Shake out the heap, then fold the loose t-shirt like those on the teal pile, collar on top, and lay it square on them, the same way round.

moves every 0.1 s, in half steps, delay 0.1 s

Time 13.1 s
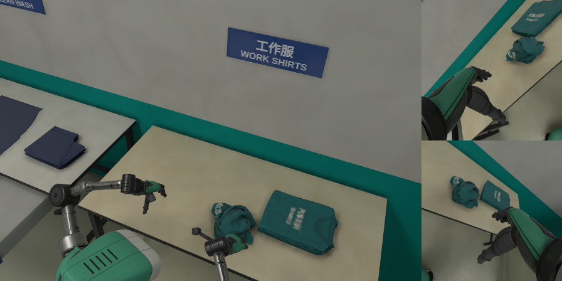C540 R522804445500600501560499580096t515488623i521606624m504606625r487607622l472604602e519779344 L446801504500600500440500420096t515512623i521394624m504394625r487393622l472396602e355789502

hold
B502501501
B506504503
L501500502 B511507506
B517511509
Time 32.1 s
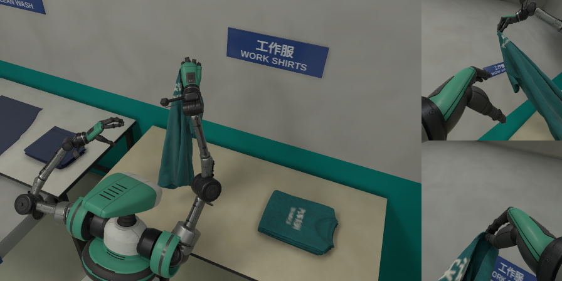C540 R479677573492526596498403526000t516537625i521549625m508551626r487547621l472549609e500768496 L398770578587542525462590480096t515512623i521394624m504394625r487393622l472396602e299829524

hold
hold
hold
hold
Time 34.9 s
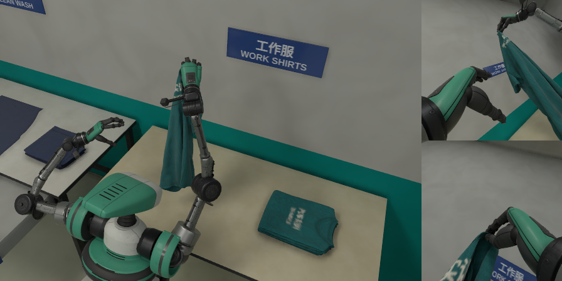C540 R479677573492526596498403526000t516537625i521549625m508551626r487547621l472549609e500768496 L398770578587542525462590480096t515512623i521394624m504394625r487393622l472396602e299829524

R503502489501490502500 L507490496489502499500
R506504478502478501500 L515478494479504500500
R512506470503474503500 L519474495473504501500
R512506470503474503500 L521474492473504501500
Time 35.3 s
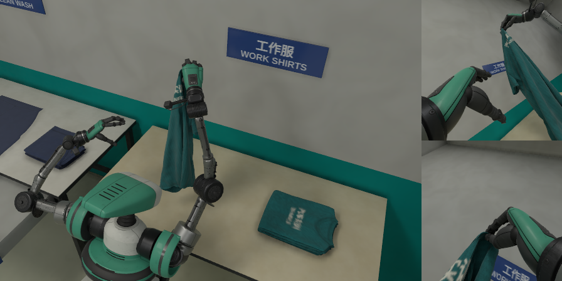C540 R479678570482525595496403524000t516537625i521549625m508551626r487547621l472549609e502770497 L400767577588544519462588472096t515512623i521394624m504394625r487393622l472396602e299827525

R509504471503474503500e524516498 L519476493473504501500
R505504472502474501500 L517474493473504501500
R507506471502474501500 L517474493473502501500
R507506473503474503500 L519476493473502501500
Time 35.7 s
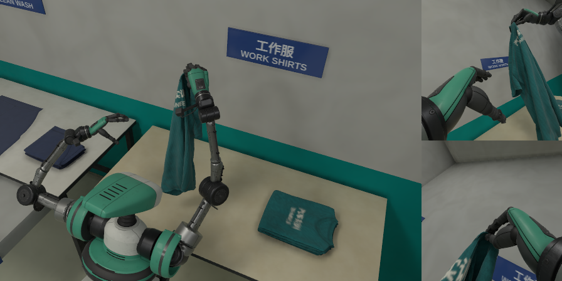C540 R481679564465522591494403521000t516537625i521549625m508551626r487547621l472549609e507773497 L404762575587548507460580456096t515512623i521394624m504394625r487393622l472396602e301821531

R509504473503474503500 L519476495473504501500
R510504475502474501500 L519474493473504501500
R507506473502474501500 L517474493473504501500
R508506475501474504500 L517476493475504501500
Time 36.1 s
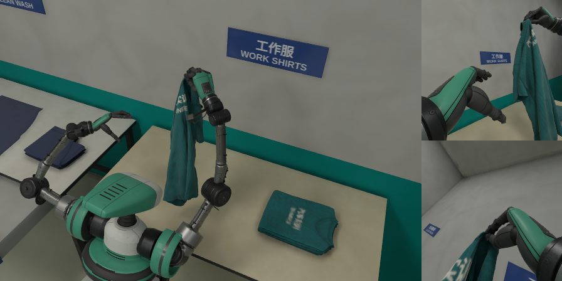C540 R482680558448520583492402518000t516537625i521549625m508551626r487547621l472549609e510777498 L408757573587549495457570442096t515512623i521394624m504394625r487393622l472396602e304815536

R507504473501474504500 L519476493475504501500
R508506475502474501500 L519476493473502501500
R507506473502474501500 L517476493473502499500
R507506473503474503500 L519476493473504499500e513472511
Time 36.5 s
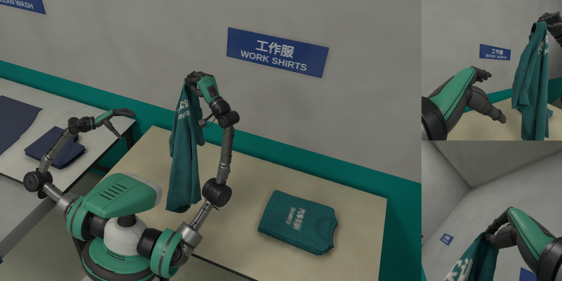C540 R483682553433517572490402514000t516537625i521549625m508551626r487547621l472549609e511779500 L412752572586548484455557431096t515512623i521394624m504394625r487393622l472396602e308810541

R506506476503476503500 L519476493473504501500e516470512
R506506476502476501500 L519476493473504501500e519474518
R506504476502474501500 L519478495473504501500e522478521
R505504474502474501500 L517478495473504501500e522478519
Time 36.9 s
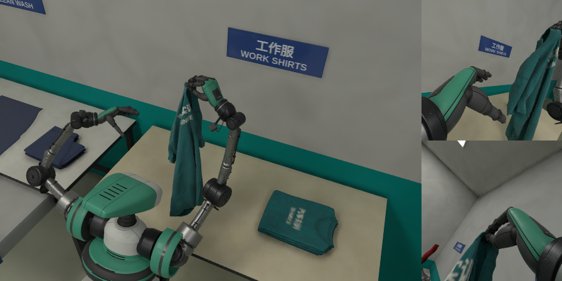C540 R484683547421514559490401511000t516537625i521549625m508551626r487547621l472549609e511781501 L416747570585544472453542422096t515512623i521394624m504394625r487393622l472396602e312804545

R506506476501474504500 L517478493475504501500
R506506476503474503500 L519476493475502501500
R506506476502474501500 L519476493473502501500
R506504476502474501500 L519478493473504501500
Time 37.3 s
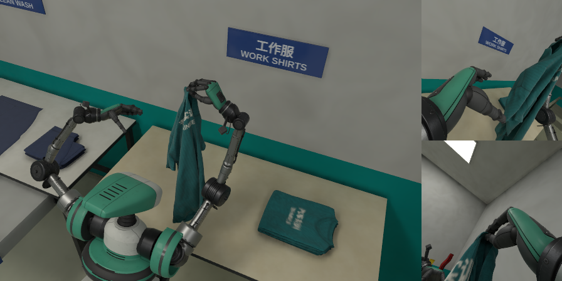C540 R484684541411511543490401507000t516537625i521549625m508551626r487547621l472549609e510782503 L420742568584539462451526417096t515512623i521394624m504394625r487393622l472396602e316799548

R505504474502474501500 L519478493473504499500
R505506474503474503500 L519476493473504499500
R506506476501474504500 L517476493473504501500
R504504478501476502500 L517480493476504502500
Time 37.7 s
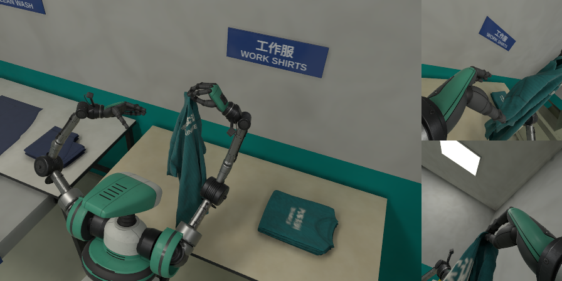C540 R485686535404509526491400503000t516537625i521549625m508551626r487547621l472549609e509782504 L424737566583530452448508415096t515512623i521394624m504394625r487393622l472396602e321794551

R503502487502486501500 L511488495485502500500
R500500492502494499500 L503494497
hold
L498500499500500500500
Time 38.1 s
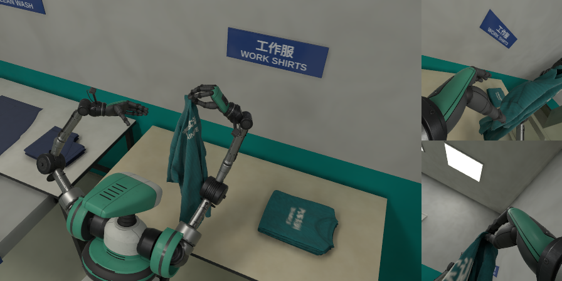C540 R486686532402508517492400501000t516537625i521549625m508551626r487547621l472549609e508782505 L425735566582526449447500415096t515512623i521394624m504394625r487393622l472396602e324792552

hold
hold
L502500499
R500498500
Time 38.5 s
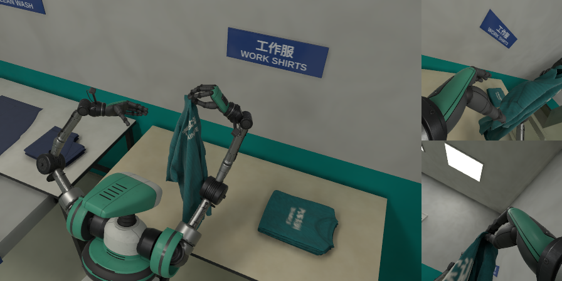C540 R486686532402509517491400501000t516537625i521549625m508551626r487547621l472549609e507782505 L425735566582526449447500415096t515512623i521394624m504394625r487393622l472396602e324792552

hold
hold
R499500498
hold
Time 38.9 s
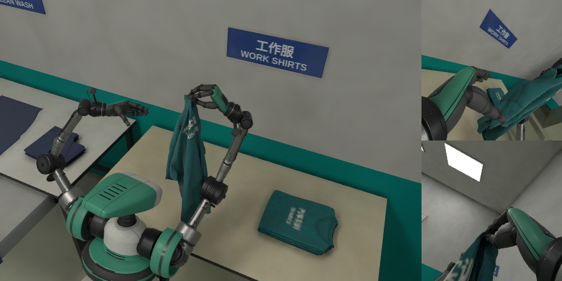C540 R486686532402509517491400501000t516537625i521549625m508551626r487547621l472549609e507781505 L425735566582526449447500415096t515512623i521394624m504394625r487393622l472396602e324792552

hold
hold
hold
hold
